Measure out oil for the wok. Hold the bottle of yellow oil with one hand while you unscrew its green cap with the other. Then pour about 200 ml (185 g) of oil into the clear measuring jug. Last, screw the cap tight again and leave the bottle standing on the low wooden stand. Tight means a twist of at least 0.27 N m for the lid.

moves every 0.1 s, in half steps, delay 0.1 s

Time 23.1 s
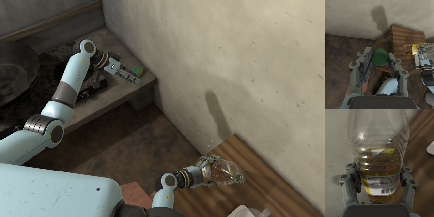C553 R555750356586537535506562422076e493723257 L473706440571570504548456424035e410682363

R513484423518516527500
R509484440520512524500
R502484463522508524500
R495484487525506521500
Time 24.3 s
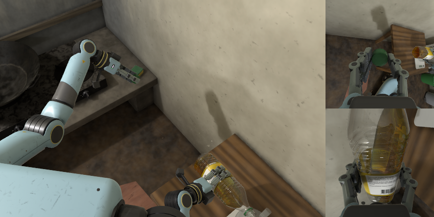C553 R553742347570551550467585459076e507716239 L473706440571570504548456424035e410682363

hold
hold
hold
hold
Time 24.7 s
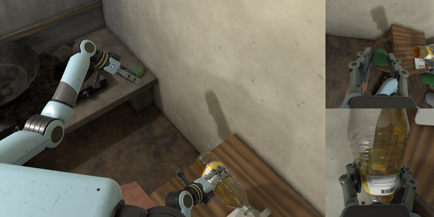C553 R553742347569551551468585459076e509716239 L473706440571570504548456424035e410682363

hold
R498496498
hold
hold
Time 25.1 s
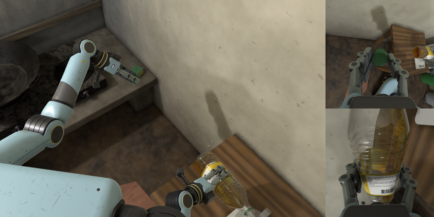C553 R553742347569551551468585459076e508716239 L473706440571570504548456424035e410682363

hold
hold
hold
hold
